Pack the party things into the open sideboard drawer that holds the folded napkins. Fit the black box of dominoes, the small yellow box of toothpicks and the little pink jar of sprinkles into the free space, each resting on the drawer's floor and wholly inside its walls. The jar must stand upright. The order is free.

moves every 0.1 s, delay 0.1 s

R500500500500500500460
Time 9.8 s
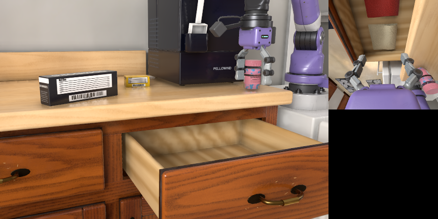C513 R549525425500600500463500593082

R495498500499501501460
R487494499497502504460
R476494498495503507500
R465497498493504511500
R458499500492505514460
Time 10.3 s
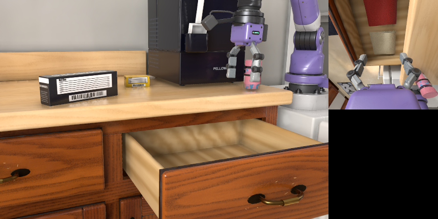C513 R539523424490599493467503594061

R454498503493505515460
R453496505494505516464
R454495507494505517500
R455492509495505518500
R456490511496505518500
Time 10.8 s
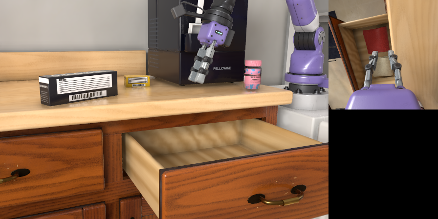C513 R514521428460591485475505597006

R457488512497504518500
R458486513498505517500
R460483515498505517500
R462481516498505518500
R464479516498505518500
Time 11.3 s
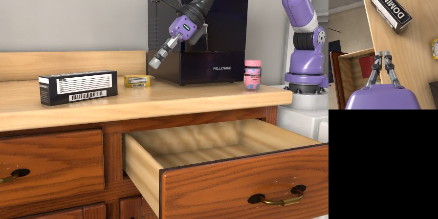C513 R492513436433573487483502598004

R466478516498505518500
R469478517498505517500
R471478516499505516500
R476484513499505513500
R483492508499503509500
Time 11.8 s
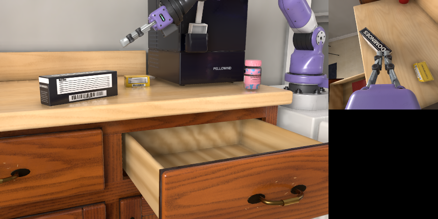C513 R475502445414550493491500600004

R490498505499502506500
R496499502
hold
hold
R500502499
R496507499
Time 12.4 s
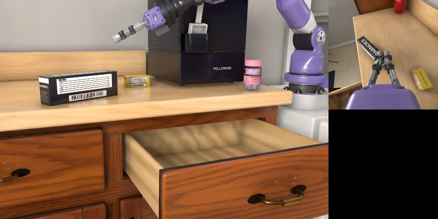C513 R473501447411545494493500600004

R493513499
R491517499
R490519499
R490519499
R491519499
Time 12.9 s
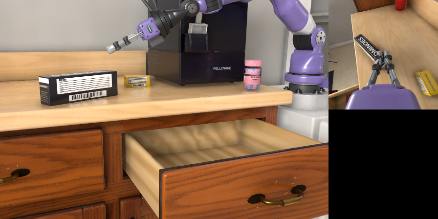C513 R468510446411545494493500600004

R493517499
R495514499
R497511500
R500508500
R507504500500503498500
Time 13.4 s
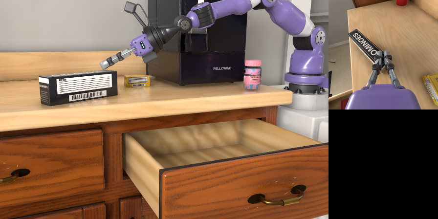C513 R465518446411545494493500600004

R516502501501506495500
R526502502501510492500
R532501503500512491500
R535501504499513490500
R536502504499514490500
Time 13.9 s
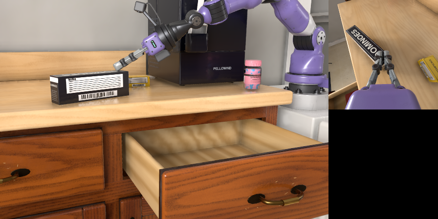C513 R477518447416554507509500600003

R536502504499515490500
R536502504498515490500
R536502504497515490500
R537502505497515490500
R537502505497514490500
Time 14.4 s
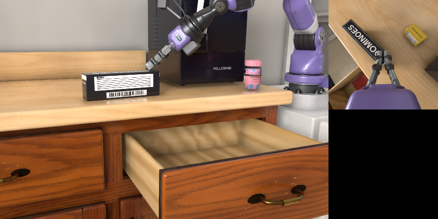C513 R497517448432568525535501594004

R537502505496514490500
R535502504496514491500
R532502504496513492500
R526502504497511493500
R518501503498508495500
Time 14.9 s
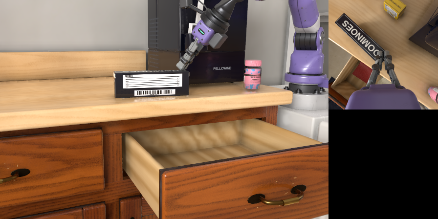C513 R515517450450580534557501582003

R510494502
R504486501
R501483500
R501486500
R500492500
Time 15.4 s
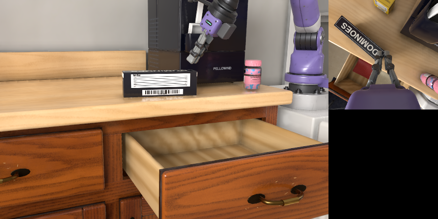C513 R519512450454582535561500579004

hold
hold
hold
R497499500500497500540
R494499499500492501540
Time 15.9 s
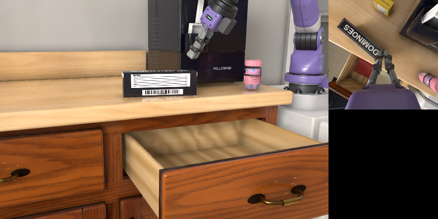C513 R519510450454582535560500580004

R491499498500487501540
R489499496500484502540
R489499496500483502540
R489499496500482502540
R488499496500481502540
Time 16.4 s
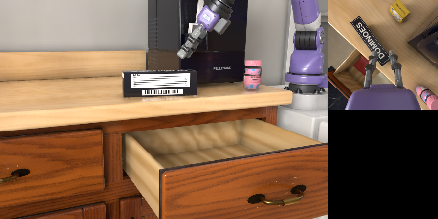C513 R513510449443580520534501594044

R488499496500481502538
R488498496500482502500
R488498496500482502500
R489499496501483502500
R490499497501484502500
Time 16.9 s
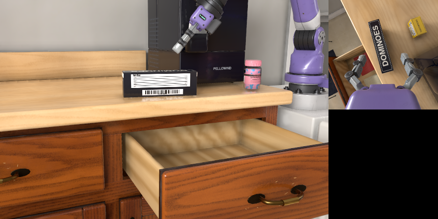C513 R506509446437578499499500600082

R492499497500487502500
R495499498500492501500
R497499499500496500500
R499500500
hold
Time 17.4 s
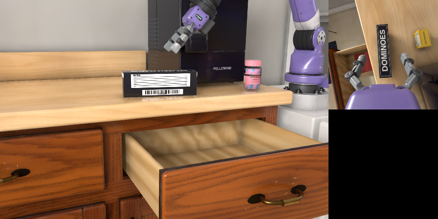C513 R503509446437577491485500599082

hold
R498507500500499500500
R496516500
R494523500500499500500
R493526499500498500500
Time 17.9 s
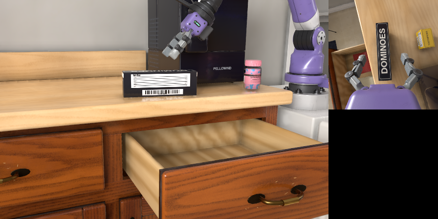C513 R502515446437577490484500599082

R494524499
R495519499
R496515499
R497511500
R499507500
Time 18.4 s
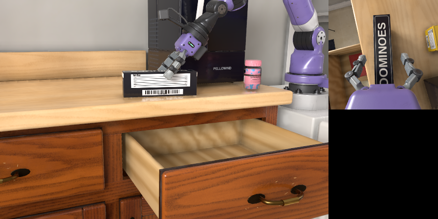C513 R499525445437577489483500598082

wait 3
R500500500500500500460
R500500500500500500460
R500500500500500500460
hold
hold
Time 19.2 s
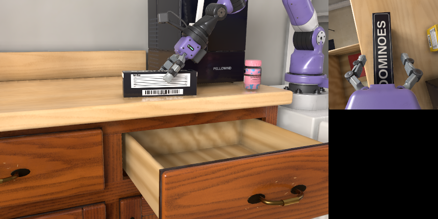C513 R499526445437577489483500598073

R500500500500500500460
R500500500500500500480
hold
hold
hold
